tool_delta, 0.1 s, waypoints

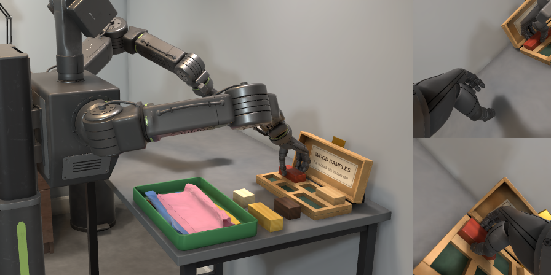R 251 571 1585, 1 100 -1, 87 -1 49, 31, tips 12 15 104, 17 59 105, 4 59 106, -10 58 102, -23 55 92. L 49 480 1746, 0 100 0, -90 0 -43, 48, tips 12 -9 104, 18 -70 106, 3 -70 105, -11 -70 102, -23 -72 91. Base. Camera 1412, 0 29 96, 100 -2 0

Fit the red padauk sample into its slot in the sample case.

R500500503500500500486t500516497i501492499m499496499r500496500l500500500 L500501500499500500501t500500500i500500500m500500500r500501500l500500500 B500500500
